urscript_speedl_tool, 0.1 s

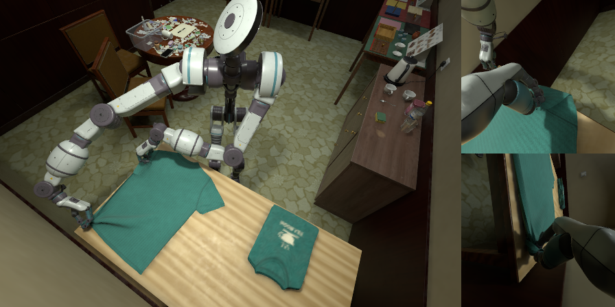R -719 1170 322, 5 75 -66, 100 0 8, 0, tips 22 55 151, 33 69 155, 5 63 153. L -473 1168 742, 1 100 0, 88 -1 48, 0, tips 19 -59 149, 34 -60 152, 5 -70 154. Base. Camera 2012, 4 83 56, 100 -5 0

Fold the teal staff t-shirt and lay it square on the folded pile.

speedl(in_tool([0.000, 0.000, 0.000, 0.00, 0.00, 0.00]), a=5) # right
rq_move(255) # right
set_thumb([0.000, 0.000, 0.000]) # right
set_index([0.000, 0.000, 0.000]) # right
set_middle([0.000, 0.000, 0.000]) # right
speedl(in_tool([0.000, -0.004, -0.050, 0.00, 0.00, 0.00]), a=5) # left
rq_move(255) # left
set_thumb([0.005, -0.010, -0.004]) # left
set_index([0.000, 0.000, 0.000]) # left
set_middle([0.000, 0.000, 0.000]) # left
set_base([0.000, 0.000, 0.00])
